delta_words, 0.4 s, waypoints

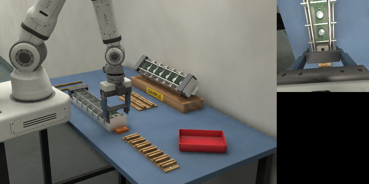R -82 594 1347, 1 100 0, 84 0 54, 86. Base. Camera 670, 0 36 93, 100 0 0

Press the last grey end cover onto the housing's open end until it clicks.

R left 2 down 25 away 3 tipaway 0 close 10 B500500500
